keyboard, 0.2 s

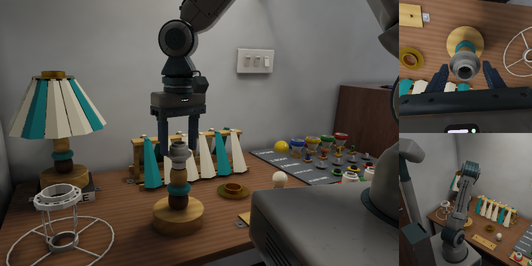R -41 190 578, 0 100 0, -81 0 -58, 61. Base. Camera 1157, 1 26 96, 100 -2 0

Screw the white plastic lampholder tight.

> x21
